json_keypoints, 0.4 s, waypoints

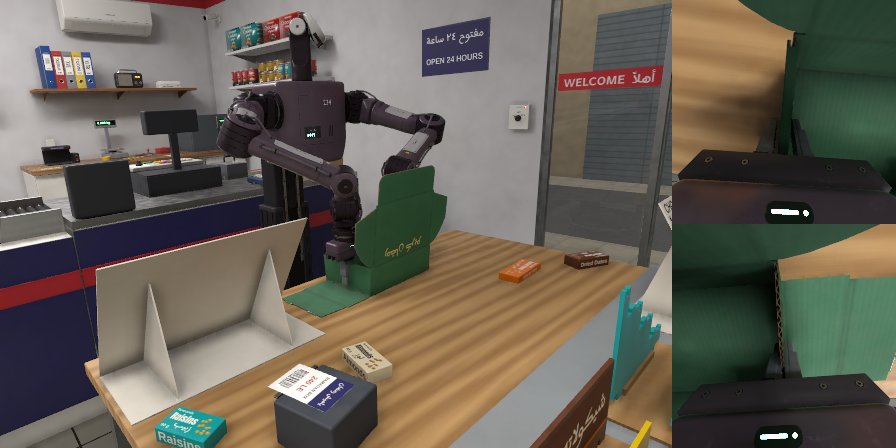R 449 -187 25, 0 1 -100, 5 -100 -1, 3. L 444 73 28, 20 7 -98, 4 -100 -6, 20. Base. Camera 1310 -961 493, -73 63 -25, 66 75 -5
{"right": {"points": [449.7, -187.7, 145.3, 448.6, -175.8, 25.3, 449.8, -198.4, 25.2]}, "left": {"points": [420.3, 64.6, 145.0, 444.8, 53.0, 26.4, 443.3, 92.8, 28.9]}, "base": [0.0, 0.0, 0.000]}

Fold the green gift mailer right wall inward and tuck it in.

{"right": {"points": [447.7, -190.7, 182.9, 446.1, -165.2, 63.1, 449.0, -214.7, 62.7]}, "left": {"points": [439.8, 70.8, 157.3, 440.4, 45.4, 37.3, 439.5, 96.6, 37.4]}, "base": [0.1, 0.1, 0.001]}
